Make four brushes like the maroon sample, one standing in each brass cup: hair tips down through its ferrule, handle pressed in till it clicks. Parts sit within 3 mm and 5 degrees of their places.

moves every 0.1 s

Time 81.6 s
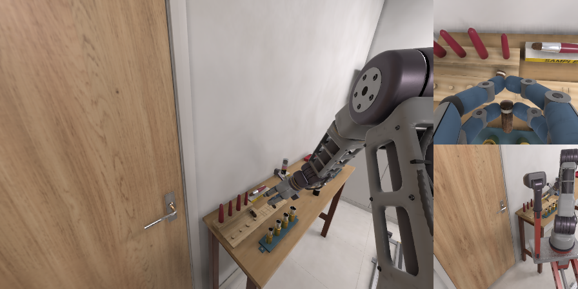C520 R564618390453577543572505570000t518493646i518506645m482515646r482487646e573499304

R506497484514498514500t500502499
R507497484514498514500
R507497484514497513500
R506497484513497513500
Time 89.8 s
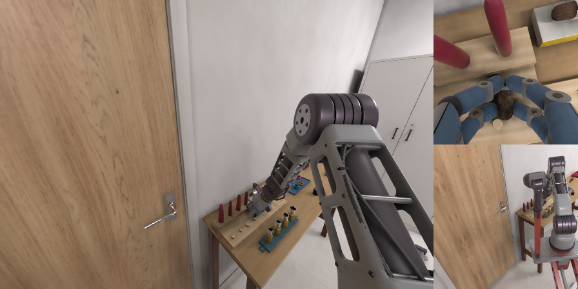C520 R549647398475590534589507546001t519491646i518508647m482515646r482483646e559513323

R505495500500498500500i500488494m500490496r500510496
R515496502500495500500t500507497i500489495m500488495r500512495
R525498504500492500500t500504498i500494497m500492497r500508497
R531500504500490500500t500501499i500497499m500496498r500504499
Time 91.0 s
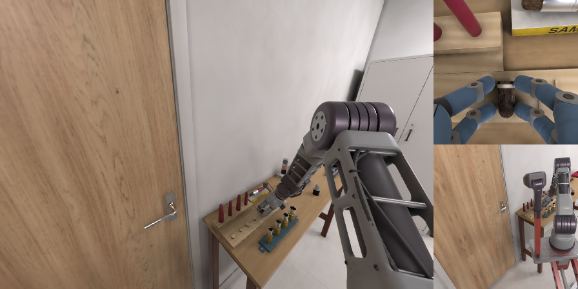C520 R564648400469590530579507561025t518479646i518520646m482518646r482479646e570517324

Rm500507501
Ri500501500
Rm500506501
hold
Rm500505502
R500500500
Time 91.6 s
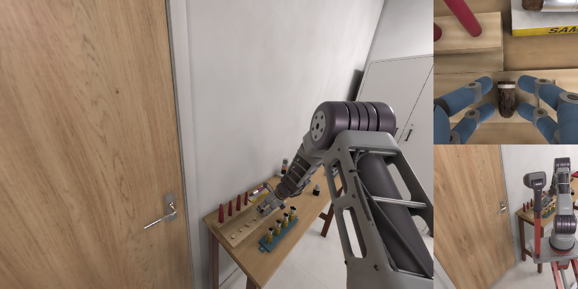C520 R564647400469590530579507561028t518478646i518522646m482522646r482478647e570517324

R500493500499500500500
R499485501498500499500t500501500m500502501r500501500
R497481504496499495500m500498500
R494484507492499492500m500497499
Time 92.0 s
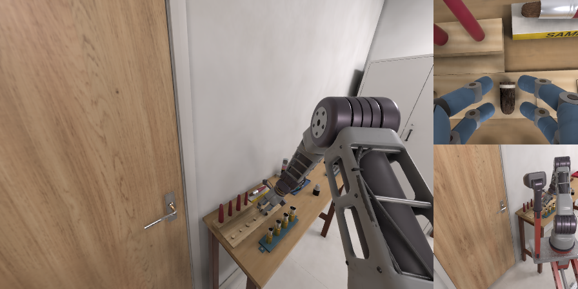C520 R563643400472592527579507561028t518478646i518522646m482525647r482478647e568514322

R492492510489500489500m500497499
R492500511487500486500
R491504511487499485500
R492504510488499486500
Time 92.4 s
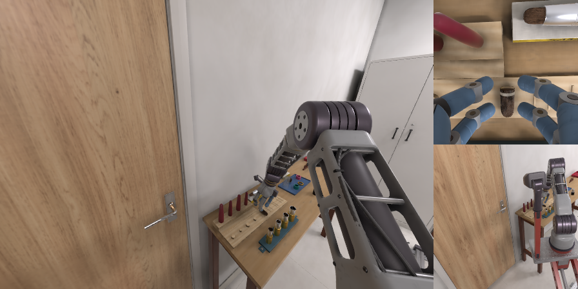C520 R560641404489599510579503561027t518479646i518522646m482522647r482479647e560518326

R495503508490500490500
R497503505493500493500
hold
hold
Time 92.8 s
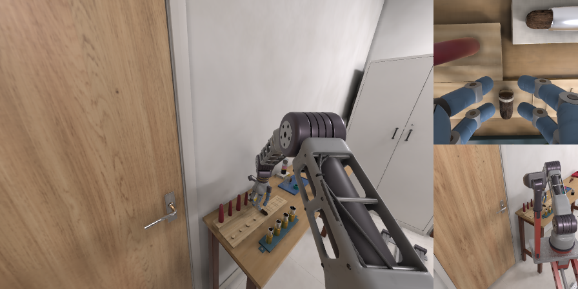C520 R559642406500600499579501561027t518479646i518522646m482522647r482479647e555523330

hold
hold
R500504501500501500500
R499508501500502500500
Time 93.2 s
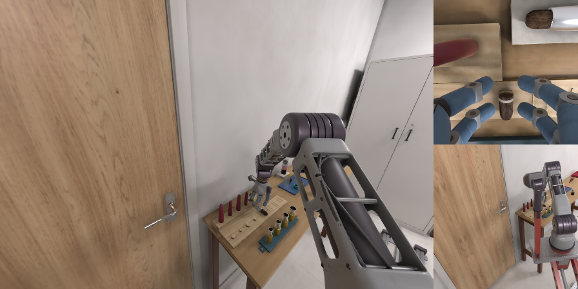C520 R559643406500600500580500561027t518479646i518522646m482522647r482479647e555523331

R499512501
R499513501500501500500t500501500i500499500m500498500r500502500
R500512501t500505500i500496500m500495500r500506500
R500510500
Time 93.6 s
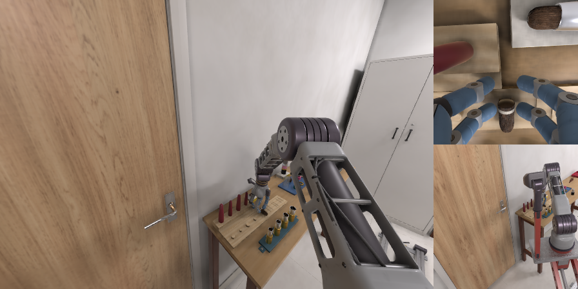C520 R559648407500600499580501560023t518481646i518520646m482519647r482482647e555526333

Rt500505500i500496500m500495500r500506500
Rt500505500i500496500m500499500r500501500
R500500500t500505500i500496500m500501500
Rt500505500i500496500
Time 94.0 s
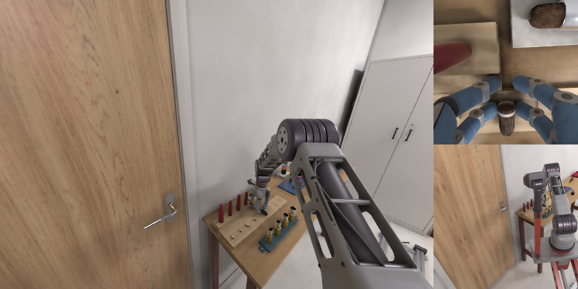C520 R559649407500600500580501560012t518488646i518516646m482519647r482482647e555527333

Rt500505500i500496500
Rt500505500i500496500
Rt500505500i500496500m500499500
Rt500505500i500496500
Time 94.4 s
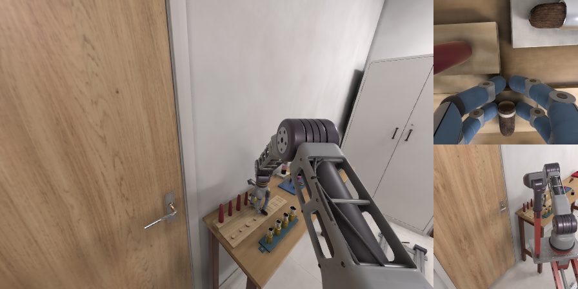C520 R558649406500600500580501560001t518494646i518511646m482519647r482483647e555527333

Ri500495500
Ri500495500
Ri500495500
R500499500t500502499i500497499m500497499r500504499
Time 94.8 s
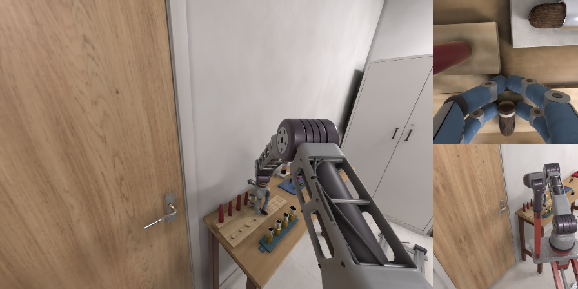C520 R559649407500600500580501560000t518495647i518508647m482519647r482483647e555527333

R500492500t500504498i500495497m500494498r500507498
R501482500
R503468499502499502500t500504498m500494498
R506457497504499505500i500495498r500506498
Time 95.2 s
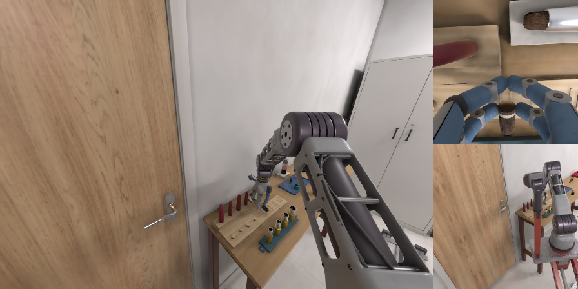C520 R559640406498600502580501560000t518496646i518508646m482518646r482484647e556523330

R511453494508498509500
R515459493510496512500
R517469492511496513500
R517479492512496514500i500495498
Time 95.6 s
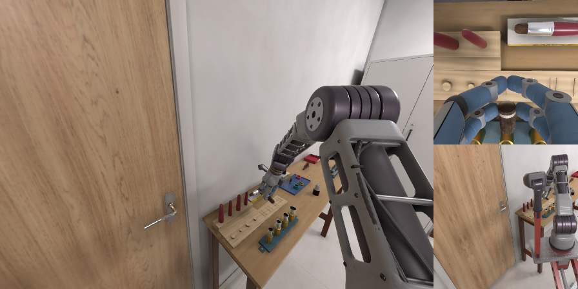C520 R565624404481597515576505564000t518496646i518508646m482518646r482484647e563510319

R517485491512495515500
R518489491512495515500
R518493492512496514500i500496498
R518495492512496514500t500503499
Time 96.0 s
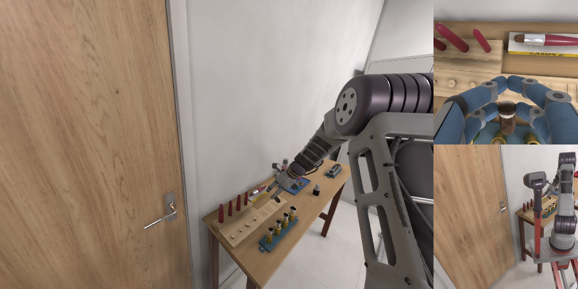C520 R572619401460587530571509570000t518496646i518509646m482518646r482484647e573505312

R517496492512495514500
R517497492513495515500
R517497492513496515500
R518496493513496514500
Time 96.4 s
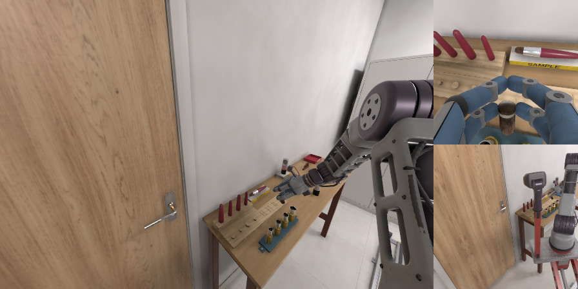C520 R579617398441569541564509576000t518496646i518509646m482518646r482484647e583508311

R517496493512496514500t500502498
R517497493512496514500
R517498492512495514500
R517498492513495515500
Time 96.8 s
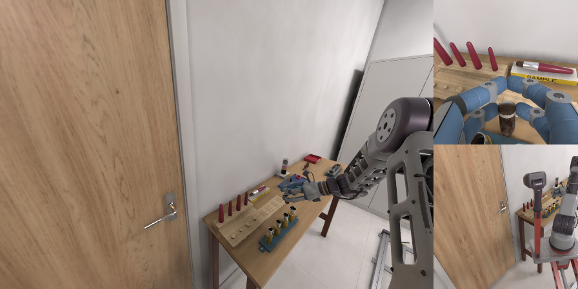C520 R585615395426548547557508582000t518495646i518508646m482518646r482484647e595515311

R517498493512496515500
R517497493512496514500
R516497493512496514500
R516498493512496514500
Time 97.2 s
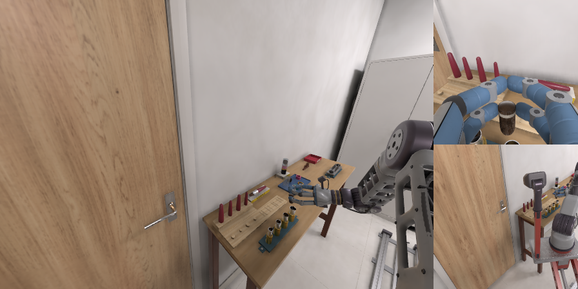C520 R592613392416523549551504586000t518495646i518508646m482518646r482484647e606525312

R515501493512496514500
R514504494511496512500
R509510496507497509500
R505513498504499505500
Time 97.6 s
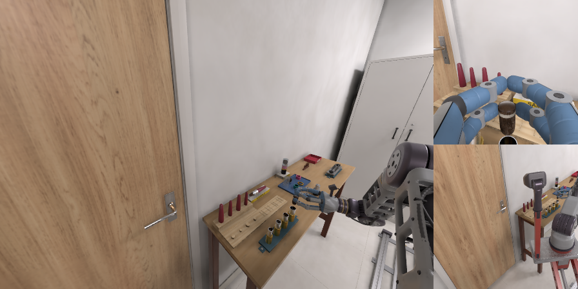C520 R597615390412504547547501588000t518495646i518508646m482518646r482484647e614538315

R502510499
hold
hold
hold
R499502501499499499500i500497499
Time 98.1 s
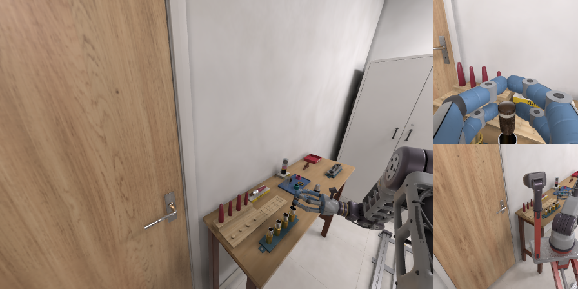C520 R597617389412503547547500588000t518495646i518508646m482518646r482484647e615541316

R498504501498499497500
R498505501498500496500
R498505501498500497500
R499507501498500498500
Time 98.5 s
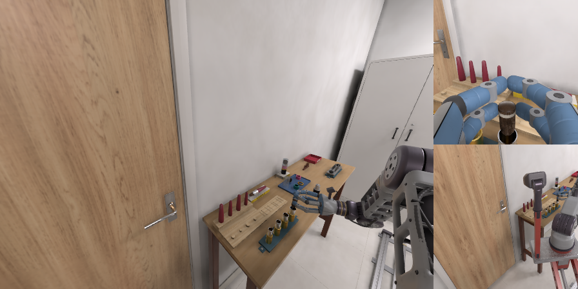C520 R596619390412508546546501589000t518496646i518508646m482518646r482484647e614540316

R499508500
R500511500
R500515500
R500516500
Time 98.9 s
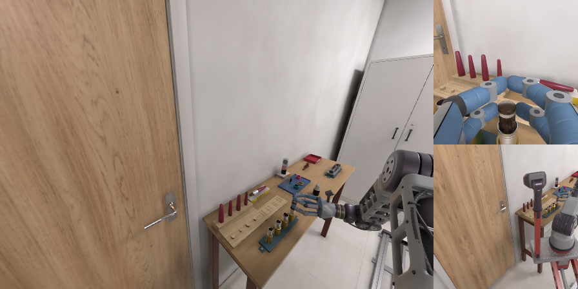C520 R596625390412509546546501589000t518496646i518508646m482518646r482484647e615543317

R500515500
R500510500
hold
hold
hold
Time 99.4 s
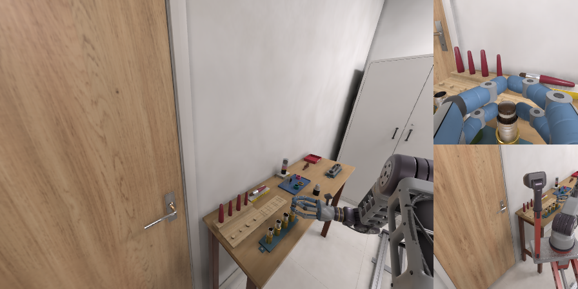C520 R596628390412509546546501589000t518496646i518508646m482518646r482484647e616546318

R500500500t500502499
R500501500t500497500i500501499m500497499r500503498
Rt500487501i500510501m500501500r500497500
Rt500481501i500515501m500504500r500493500
Ri500514501m500505500r500493500
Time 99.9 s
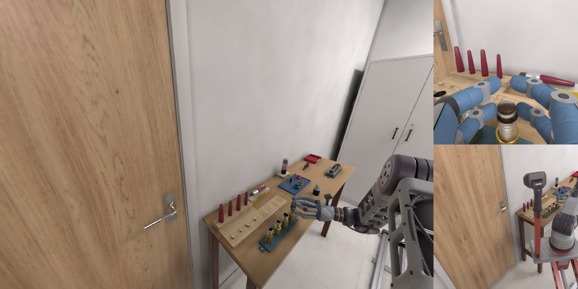C520 R596628390412509546546501589016t518484647i518516647m482519647r482481647e616547318

R500499500t500498500i500502500m500498500r500501500
R498493500t500501500i500501500m500499500r500501500
R493486499499501498500t501500500i500501500m500501500r500500499
R479486498496502494500t500498500i500502500m500502500r500498500
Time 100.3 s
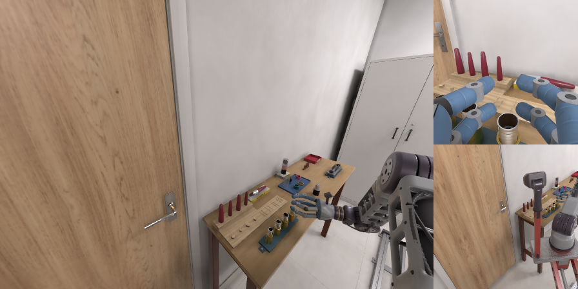C520 R595625390412510547547501588026t518479647i518521647m482520647r482480647e614543317

R463490497493503491500i500501500
R450494496491503488500
R445495495490504485500
R443495494489504484500
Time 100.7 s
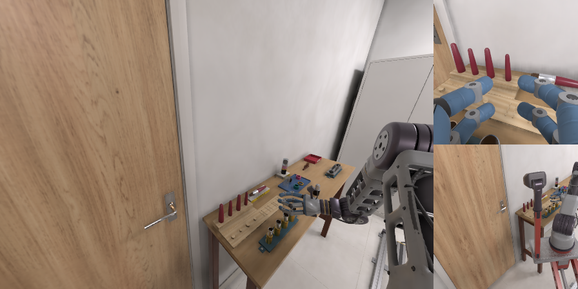C520 R577623388418530549552503585028t518478647i518522647m482522647r482478647e600524316

R442495494489504485500
R442495494489504485500
R442495495489504484500
R442495495489504484500
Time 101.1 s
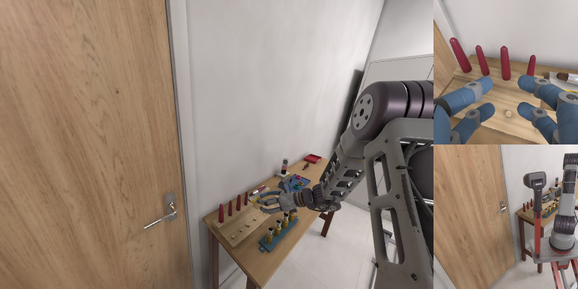C520 R552622386430554547558504581028t518478647i518522647m482522647r482478647e578506311

R442496495489505485500
R442496495489505485500
R442496495489504485500
R444496495490504485500
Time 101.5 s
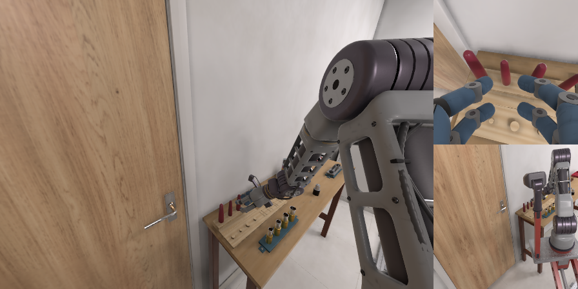C520 R528621383448575540564503577028t518478647i518522647m482522647r482478647e556496304

R448496496491504486500
R459497498493503489500
R472498499495502493500
R486499499497501497500
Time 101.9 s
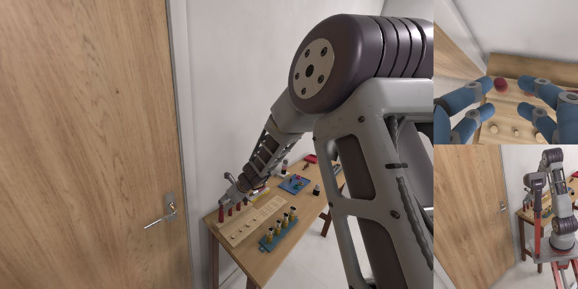C520 R511620382463586534567500574028t518478647i518522647m482522647r482478647e543493300

R495500499498501499500
R500500500
hold
hold
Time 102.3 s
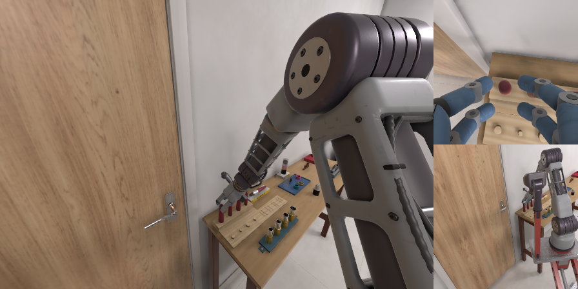C520 R510619381464587533568500573028t518478647i518522647m482522647r482478647e542493300

R500505499
R500511499
R500517499
R500520499t500502500i500498500m500498500r500502500
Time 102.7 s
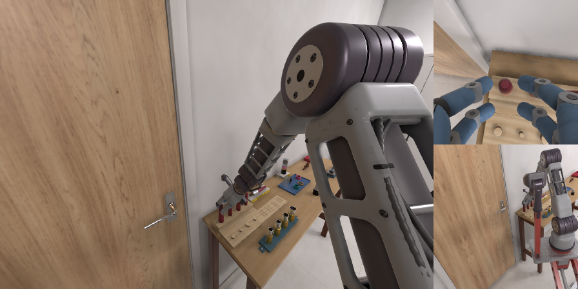C520 R510624381464587533568501573028t518478647i518522647m482522647r482478647e541495302

R500518500t500505500i500494500m500495500r500505500
R500514500t500505500r500505500
R500507500t500505500i500494500m500495500r500505500
Rt500505500i500494500m500495500r500505500
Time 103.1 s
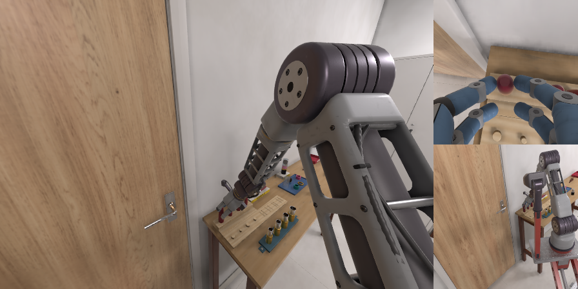C520 R510629381464587533568501573018t518483647i518517647m482517647r482483647e541497306

Rt500501500i500497500m500495500r500505500
Ri500499499m500495500r500505500
Rm500495500r500505500
Rm500495500r500505500
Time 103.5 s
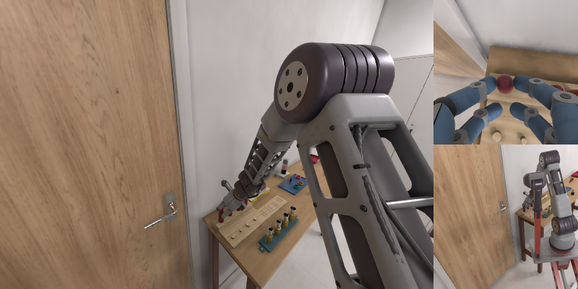C520 R510629381464587533568501573017t518483647i518516647m482511647r482489647e541497306

Rm500495500r500506500
Rm500495500r500506500
Rt500503499i500496499m500497499r500503499
Rt500507497i500491497m500493496r500506496
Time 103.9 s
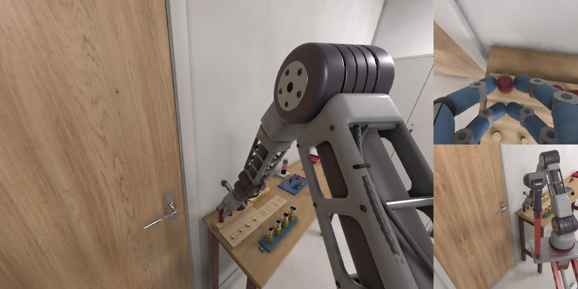C520 R510629381464587533568501573017t518483647i518517647m482507647r482493647e541497306

Rt500510496i500486494m500489493r500511493
R500499500t500510496i500486494m500489494r500511494
R500493500
R500483500i500487495
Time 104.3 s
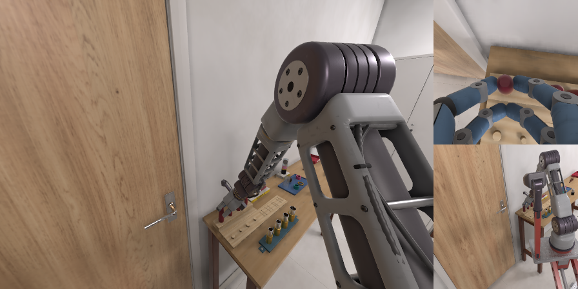C520 R510628381464587533568501573014t518485646i518515646m482506645r482494645e541497305

R501469500
R505458500500501500500
R517456501500504500500
R530463503500507500500
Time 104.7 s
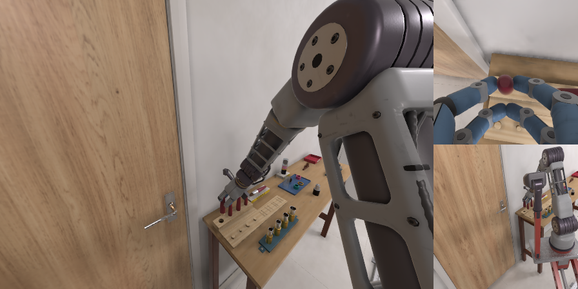C520 R513613381465587534570500572014t518485646i518515646m482506645r482494645e543490295

R542477504500510500500
R549489505500512500500
R553496505500512500500
R553498505500512500500
